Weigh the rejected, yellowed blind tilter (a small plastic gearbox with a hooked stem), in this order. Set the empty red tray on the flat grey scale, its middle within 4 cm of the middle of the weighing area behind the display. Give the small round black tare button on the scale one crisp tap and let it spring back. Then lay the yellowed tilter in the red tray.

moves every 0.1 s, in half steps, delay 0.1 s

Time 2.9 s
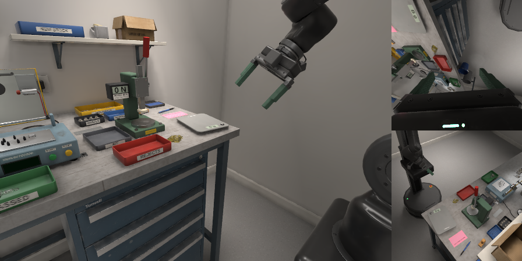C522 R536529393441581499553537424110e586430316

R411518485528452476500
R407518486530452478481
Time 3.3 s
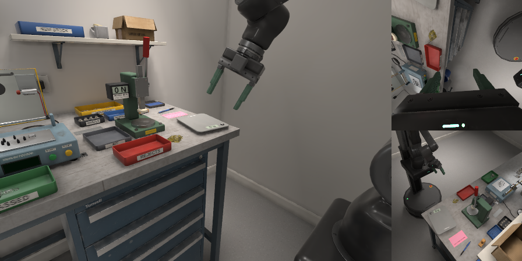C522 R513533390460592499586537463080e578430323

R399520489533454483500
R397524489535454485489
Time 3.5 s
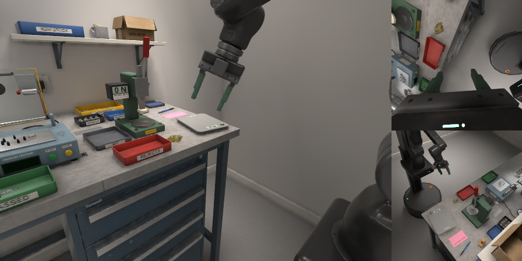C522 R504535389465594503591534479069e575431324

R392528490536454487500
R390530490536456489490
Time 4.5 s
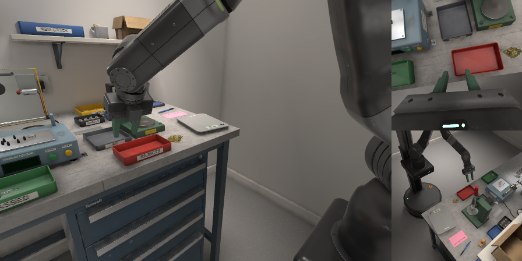C522 R447558383469588535577502564040e529448330

R488516500504492499500
hold
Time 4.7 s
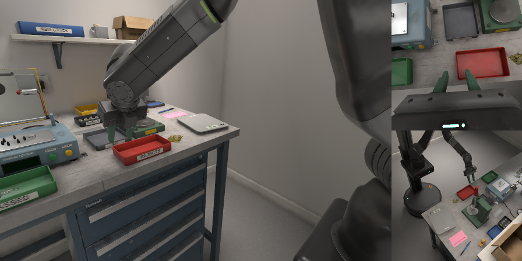C522 R445560383468588536574500567040e527449330

hold
hold
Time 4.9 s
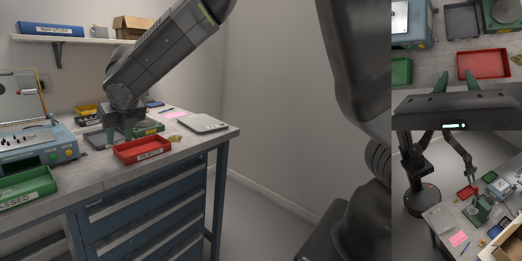C522 R445560383468588536574500567040e526449330

hold
hold
R506496501
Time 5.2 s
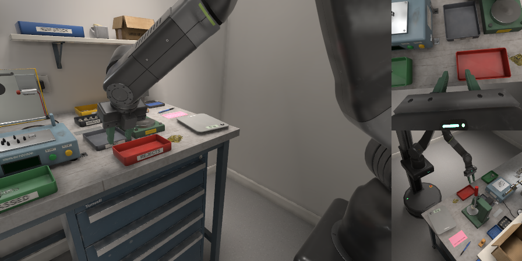C522 R445560383468588536574500567040e526449331

hold
hold
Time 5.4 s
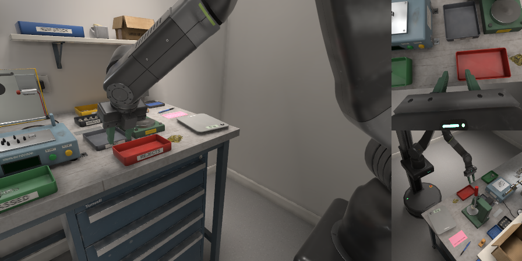C522 R445560383468588536574500567040e527449331

hold
R500510502
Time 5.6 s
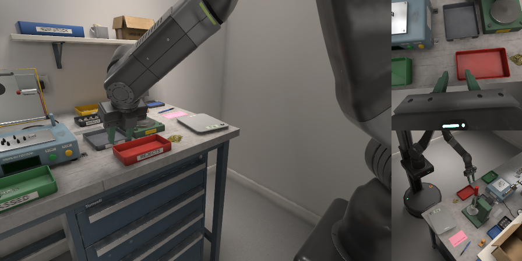C522 R446560383468588536574500567040e527449331

R495524505
R490542511
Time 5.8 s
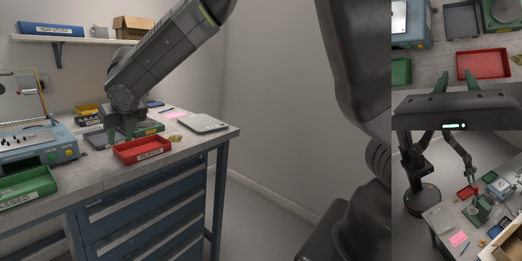C522 R445563384468588536574500567040e525451331

R485554516502500502500
R485554518
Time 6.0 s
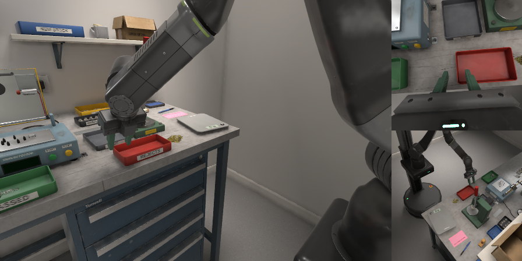C522 R444567385468588536574500567040e523452332

R487546516
R490534513
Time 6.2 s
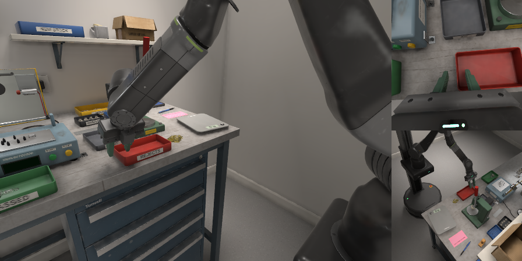C522 R442573387467587536574500567040e518456335

R495522509
R499510506
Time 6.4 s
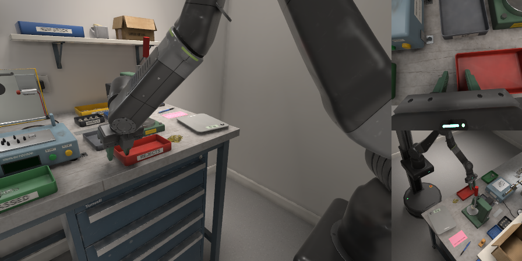C522 R440577389468587536574500567040e515459336

hold
R502498498
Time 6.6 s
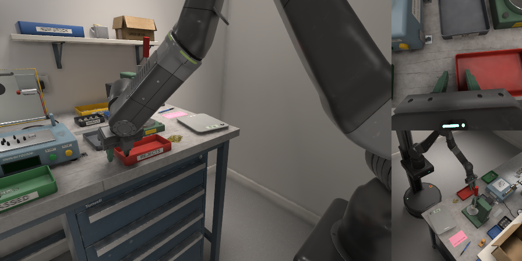C522 R440578389467587536574500567040e514460337

R502498498500500500460
hold
hold
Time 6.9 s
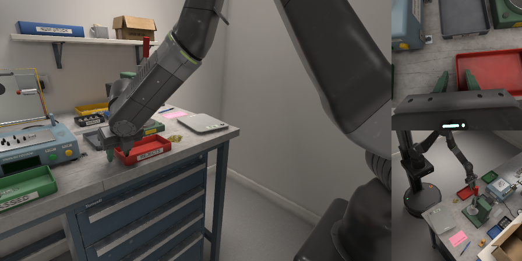C522 R440578389467587536574500567040e514460337

hold
hold
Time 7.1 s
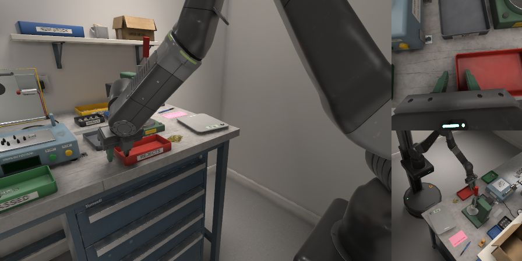C522 R440578389467587536574500567031e514460337

hold
hold
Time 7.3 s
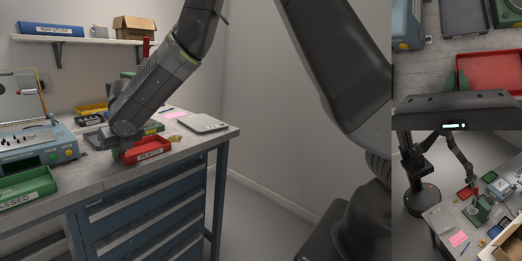C522 R440578389467587536574500567002e514460337

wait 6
R500498498
hold
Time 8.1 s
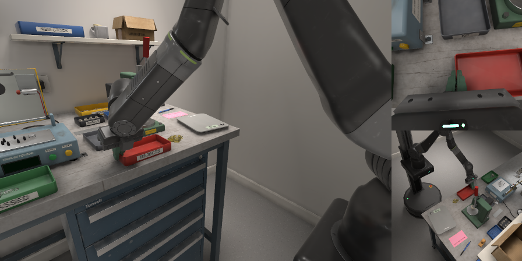C522 R440578389467587536574500567003e514460337

R502498500
hold
R504496501
R502482498
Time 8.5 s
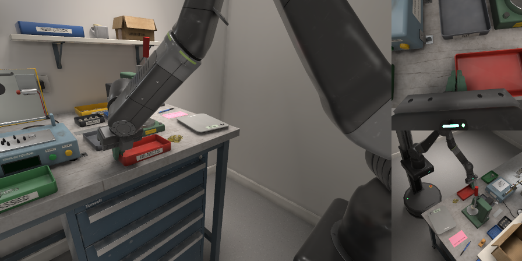C522 R440578389467587536574500567003e514461337

R502462500
R506436503
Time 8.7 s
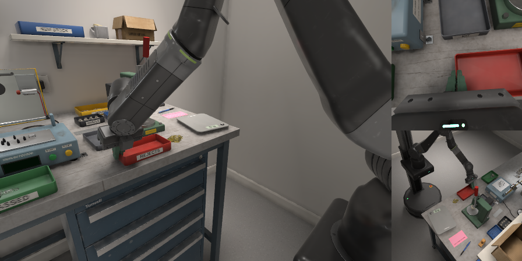C522 R440577389467587536574500567003e515460336

R513420508
R536432532
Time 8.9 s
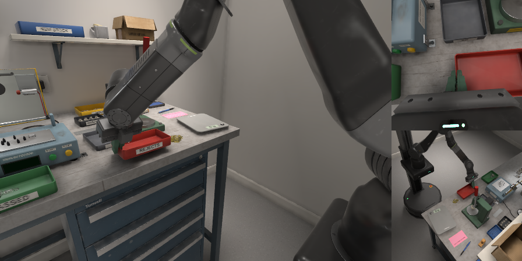C522 R440570389467587536574500567003e518457335

R558456557500502500500
R570478571500506500500
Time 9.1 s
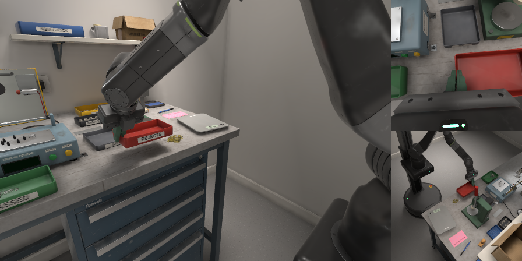C522 R443562392467587536574500567003e523452335

R576490574500506498500
R578494574500506498500
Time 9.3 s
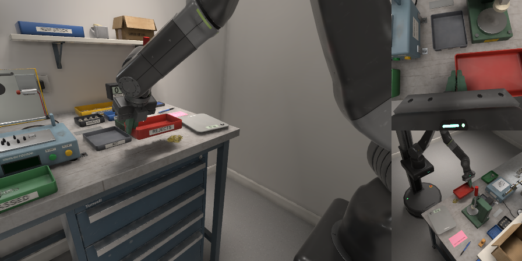C522 R451560400468587536576501566003e528450338

R578496574500508500500
R574496576502508500500
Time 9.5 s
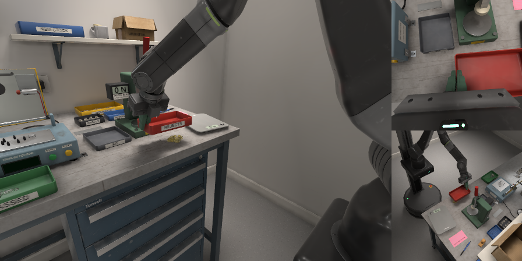C522 R461559410469588537577500563003e534448344

R569496581502508500500
R558502588500510498500
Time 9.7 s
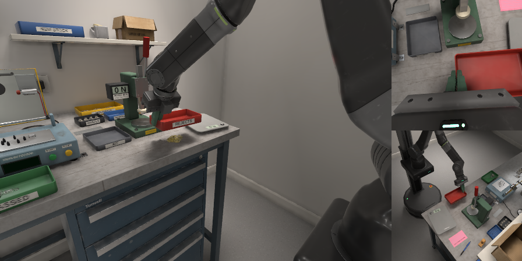C522 R467559417470587538579500562003e535448346

R545508594500510498500
R536510598502508500500
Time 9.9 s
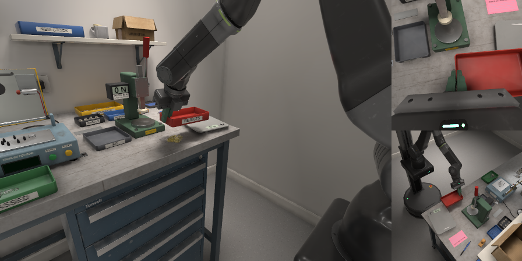C522 R475560429472588539581500558003e537450353

R534508600502506500500
R532508600500506500500
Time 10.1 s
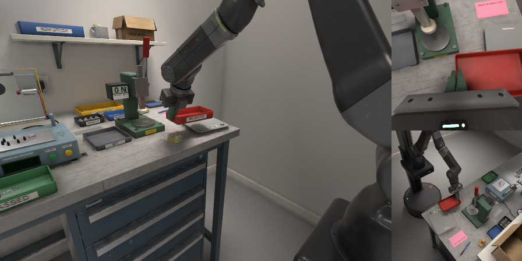C522 R478561441473587540583500556003e537453360

R532510598500506500500
R531514590
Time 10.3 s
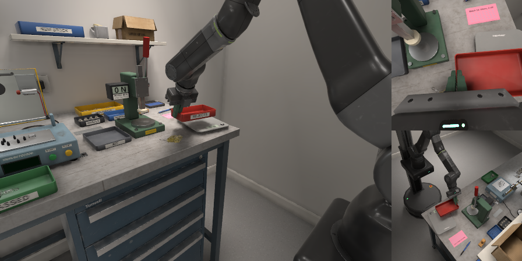C522 R482562452473588540584501554003e537457366

R529518579502502498500
R524522556
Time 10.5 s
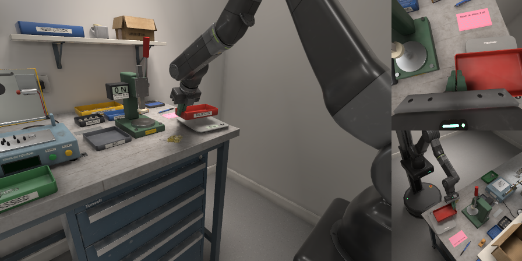C522 R485564462474588541585500553003e537461372

R515520533
R508510513
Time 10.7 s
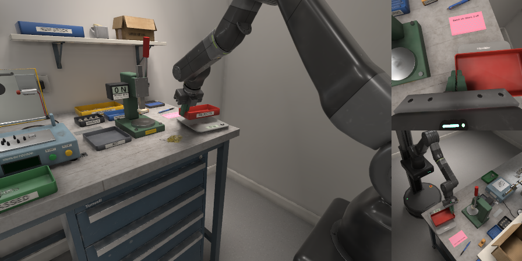C522 R487567467474588541585500553003e537464375

hold
hold
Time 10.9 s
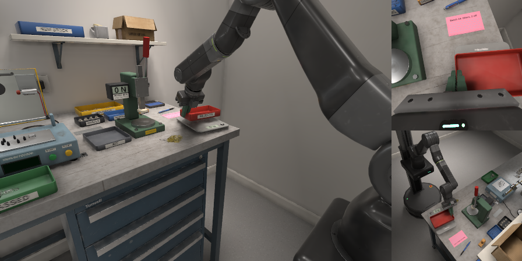C522 R488568469475588541585500553003e537464376

hold
hold
hold
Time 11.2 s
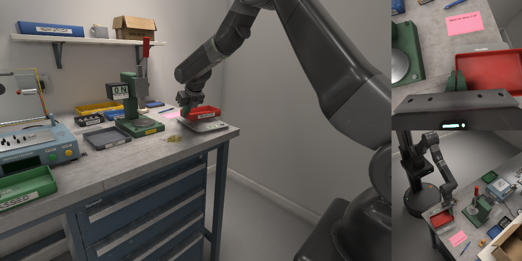C522 R488568468475587541585500553003e537464376

R499498496
hold
hold
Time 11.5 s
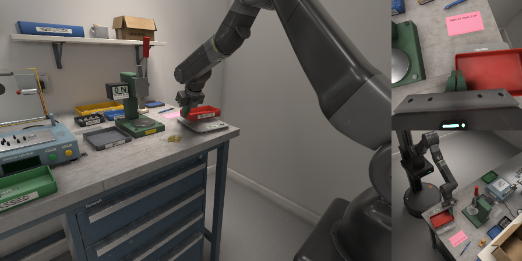C522 R488568468475587541585500553003e537464376

hold
R502510498
